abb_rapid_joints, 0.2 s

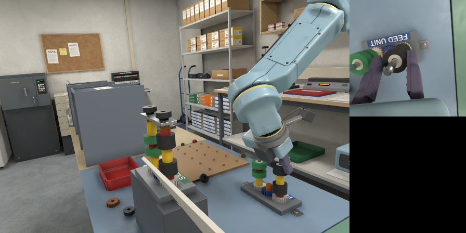R joints -6 47 -12 84 -20 93 -36, 558 -6 101, -49 1 -87, 0 100 1, 35. Torso joints 533. Camera 981 324 344, -42 -88 -22, -89 45 -8
MoveAbsJ [-6.4,47.4,-11.9,84.4,-20.5,93.5,-35.6], vmax, fine, tool0;
g_MoveTo 35.3;
Set_torso [533.2];

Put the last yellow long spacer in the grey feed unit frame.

MoveAbsJ [-6.2,47.6,-11.8,81.3,-22.4,97.3,-37.1], vmax, fine, tool0;
